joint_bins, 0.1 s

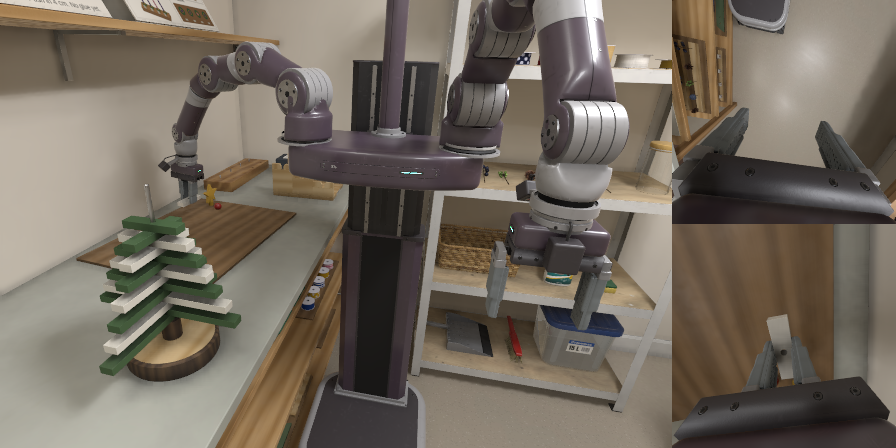R joints 115 68 20 51 3 36 69, -163 -670 79, -1 -8 -100, -11 -99 8, 23. L joints 8 35 20 85 0 40 -8, 498 245 240, 0 0 -100, 0 100 0, 94. Torso joints 883. Base. Camera 957 77 531, -90 -19 -39, -21 98 2

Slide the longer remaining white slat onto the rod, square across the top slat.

122 111 137 145 128 120 133 0 128 128 128 128 128 128 128 255 128 128 128 128
